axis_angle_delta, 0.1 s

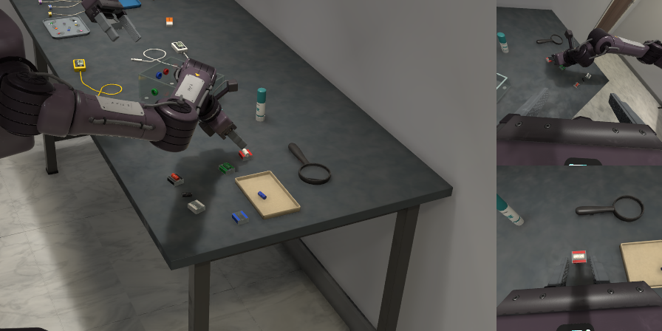R 684 -65 60, 62 -13 -77, -19 -98 0, 37. L 486 160 308, 20 -78 -60, -77 -50 39, 110. Camera -399 -1550 1172, 51 67 -54, 81 -58 4

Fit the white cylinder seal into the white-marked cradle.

right position: 0.6 0.1 -0.7; rotation: -0.08 -0.12 -0.99 1.3
left position: -0.1 -0.1 0.1; rotation: 0.53 -0.84 -0.15 0.1
